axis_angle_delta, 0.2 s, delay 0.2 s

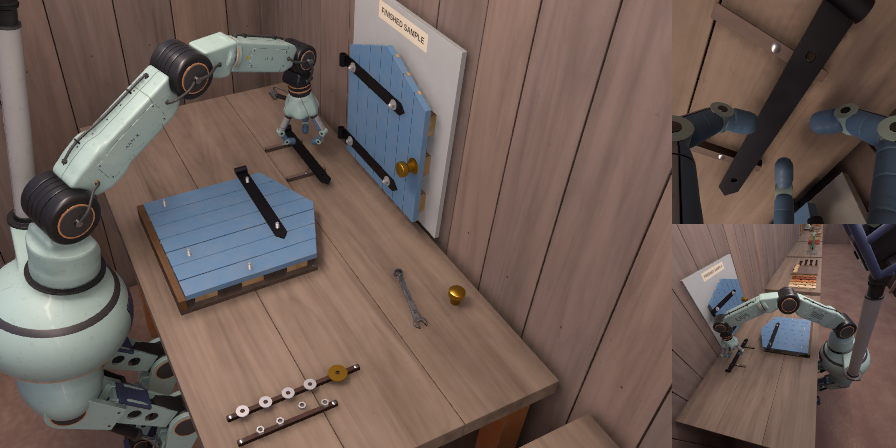R 602 214 48, 7 0 -100, 100 0 7, 50, tips 0 -33 134, 28 17 134, -29 16 134. Base. Camera -29 -1202 1070, 35 68 -65, 89 -45 2

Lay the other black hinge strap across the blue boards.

position: 0.1 0.0 -2.1; rotation: -0.34 -0.94 0.02 0.5; gripper: 5.0; thumb: 0.0 0.0 0.0; index: 0.0 0.0 0.0; middle: 0.0 0.0 -0.1
